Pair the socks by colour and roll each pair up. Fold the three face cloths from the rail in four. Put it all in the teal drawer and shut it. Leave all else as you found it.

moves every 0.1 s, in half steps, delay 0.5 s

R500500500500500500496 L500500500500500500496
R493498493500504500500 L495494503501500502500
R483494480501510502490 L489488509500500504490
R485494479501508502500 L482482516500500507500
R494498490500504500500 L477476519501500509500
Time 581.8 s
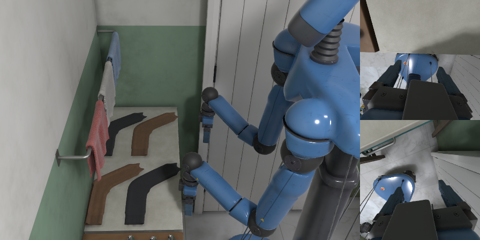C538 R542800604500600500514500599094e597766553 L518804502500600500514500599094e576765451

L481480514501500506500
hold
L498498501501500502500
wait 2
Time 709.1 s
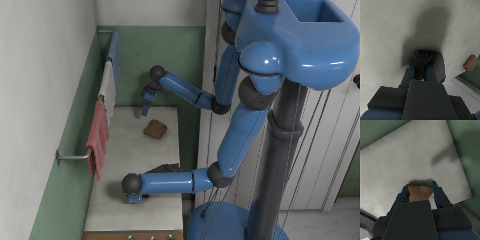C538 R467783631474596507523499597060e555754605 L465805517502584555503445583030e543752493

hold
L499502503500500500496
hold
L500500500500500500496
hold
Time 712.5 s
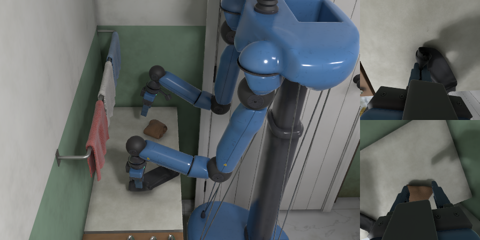C538 R467783631474596507523499597060e554754605 L467796521500600504517496598009e543752500

L508500514470520512500
L511502515472520511500
L509504516473522513500
L509506516474522515500
L511506515474522515500
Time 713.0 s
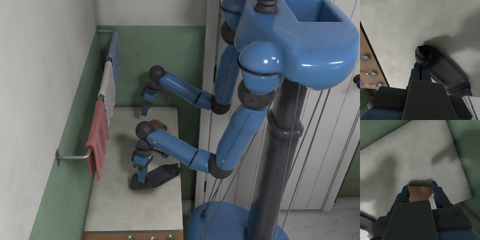C538 R467783631474596507523500597060e554754605 L469794525490597476535526590009e545752504

L511508515476522516500
L509510516478520515500
L508512514482516514500
L507512512488512512500
L506516510489508511500
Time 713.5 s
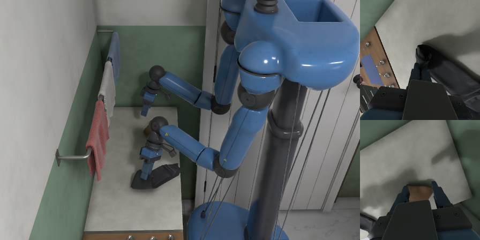C538 R467783631474596507523500597060e554754605 L472795529472585456546553572009e550752506

L506518508490508508500
L506518508492508508500
L506516508492506508500
L505514507493504505500
L502512506495504504500
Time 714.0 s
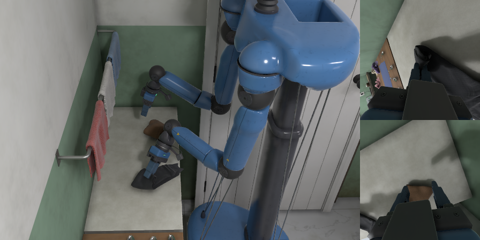C538 R467783631474596507523500597060e554754605 L474798533454572448547569554009e555753505

hold
hold
hold
hold
hold
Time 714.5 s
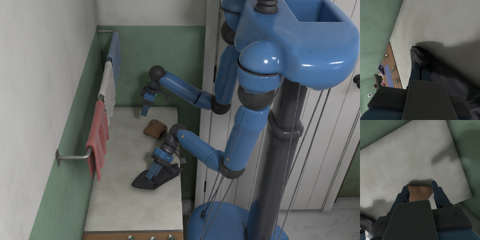C538 R467783631474596507523500597060e554754605 L475803535446565446545576546009e556753506

hold
L499500498501500497504
L499498498501500497510
L498496496
L499496498502500499511
L501494502503500497500
L505492507505500496500
L511492511508500492500
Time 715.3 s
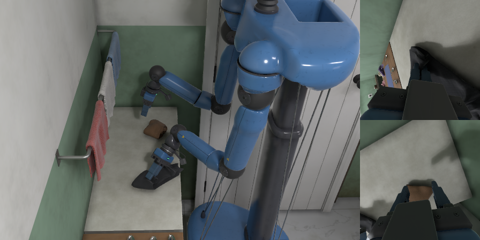C538 R467783631474596507523500597060e554754605 L475803536446565446546576546009e556753506

L514490512510500492500
L512490512510500492503
L512490512511500489505
L509488511512500486500
L506488510514498488503
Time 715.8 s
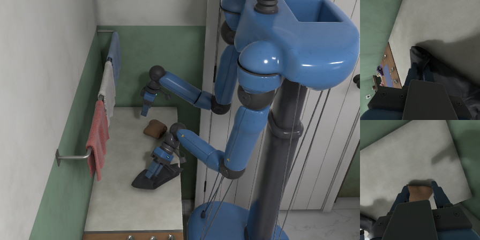C538 R467783631474596507523500597060e554754605 L476802536448568448548573548020e556753505

L506488508518496486500
L506488508520496485505
L504488509524494484500
L503490507525492481505
L502490506525492481500
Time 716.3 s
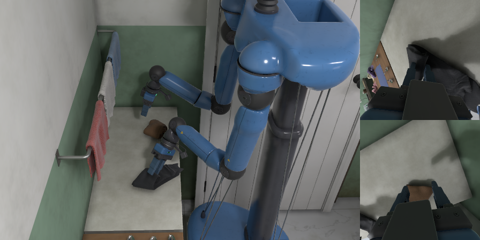C538 R467783631474596507523500597060e554754605 L479799539456578456555563555028e557753504

L502490504525490483504
L501492502527490482500
L499494498527490482504
L494496492527490480500
L490498487527492480503
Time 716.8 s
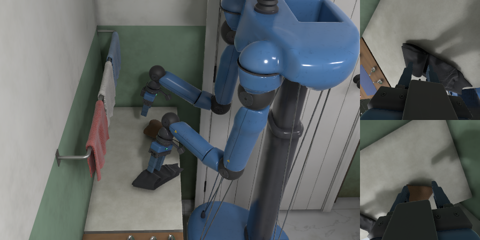C538 R467783631474596507523500597060e554754605 L480796542471591472559540570038e555753504

L485498480527492482500
L484498476527490482504
L483496475527490482500
L482496473528492484500
L484498476523494486500
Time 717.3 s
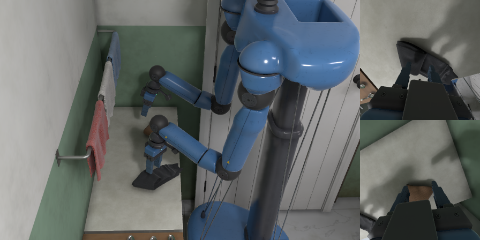C538 R467783631474596507523500597060e554754605 L479794541490599494557510582049e552753503

L488500481517494489500
L494498490510496494500
hold
hold
hold
